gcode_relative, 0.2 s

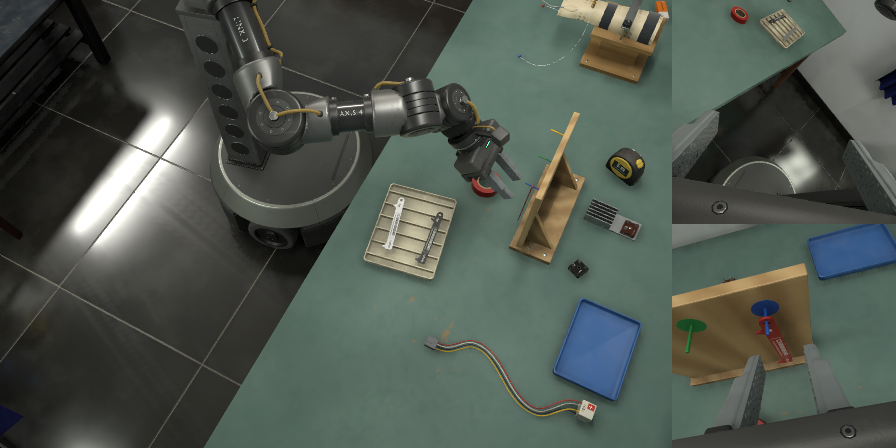R 683 -444 169, 70 -15 -70, -21 -98 0, 36. L 363 155 324, 8 -83 -55, -87 -33 37, 110. Base. Camera 611 -1161 1223, -19 46 -87, 96 28 -6

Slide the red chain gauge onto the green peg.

T1 G91 G1 X7.5 Y2.3 Z-22.2 A0.3 B2.1 C0.0 S35.5
